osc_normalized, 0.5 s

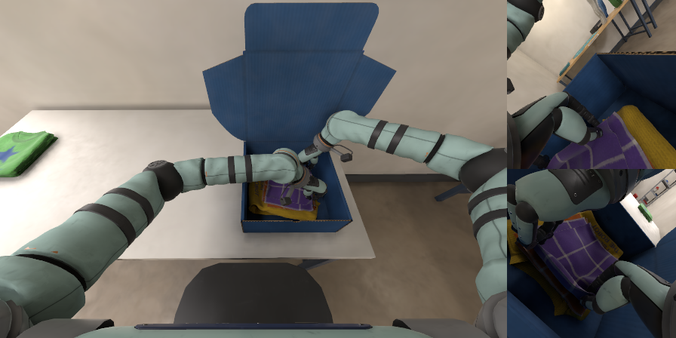R 494 -197 54, 0 -24 -97, 1 97 -24, 0, tips 13 30 104, 14 44 105, 5 36 55. L 377 -196 54, 0 -14 -99, 1 99 -14, 0, tips 11 -31 104, 14 -44 105, 5 -36 55. Base. Head 0 48. Camera 133 -2 566, 58 0 -82, 0 -100 0

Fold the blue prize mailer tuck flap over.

[0.000, 0.000, -0.002, 0.000, 0.000, 0.000, 0.61, 0.000, -0.049, 0.001, 0.001, 0.060, -0.001, 0.000, 0.008, 0.018, 0.000, -0.003, -0.002, 0.000, 0.000, 0.000, 0.60, 0.001, 0.059, 0.008, -0.001, -0.047, -0.001, 0.000, -0.006, 0.016, 0.000, 0.000, 0.000, 0.000, 0.000]
